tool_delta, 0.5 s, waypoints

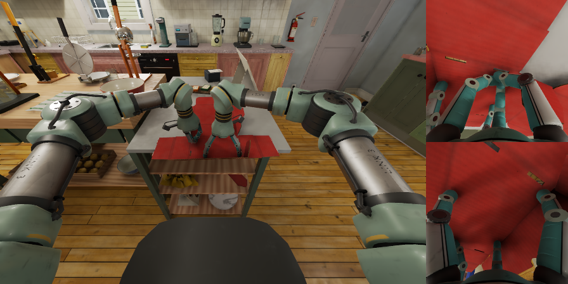R 38 431 443, 0 100 0, 3 0 -100, 142, tips 0 -81 147, 71 40 146, -70 41 146. L -89 433 492, 10 99 9, -78 1 63, 0, tips 0 1 141, -7 -7 141, -9 4 142. Base. Head 0 42. Camera 1286, 0 67 74, 100 0 0

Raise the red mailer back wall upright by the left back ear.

R501499517499500502490t500505502i486496504m504492503 L506493524503503500531t500480488i482520478m528509478 B500500500
